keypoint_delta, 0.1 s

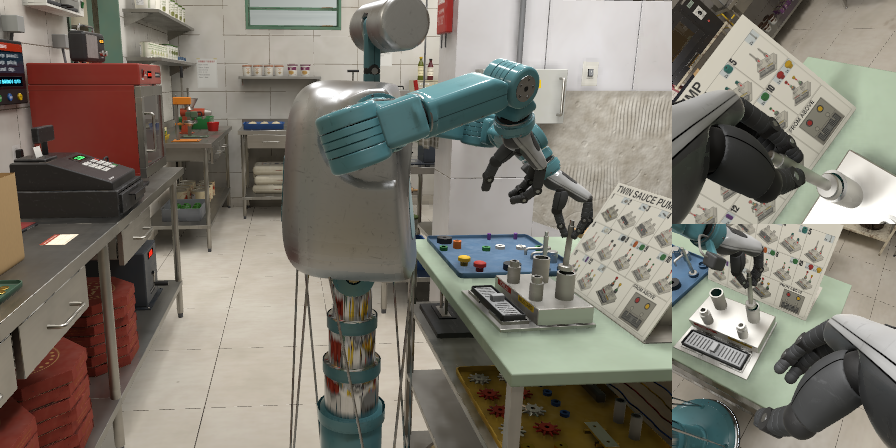R 303 194 1094, -35 83 43, 93 33 14, 40, tips 15 19 125, 21 74 125, 4 74 125. L 517 325 1298, 0 100 0, -98 0 21, 4, tips 15 -36 124, 24 -55 125, 7 -56 125. Base. Camera 529, 0 23 97, 100 0 0

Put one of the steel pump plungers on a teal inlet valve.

R500500500504502500496499499t500500500i500499500m500500499 L502502498504500500496500502t500490497i499504498m499507497 B500500500
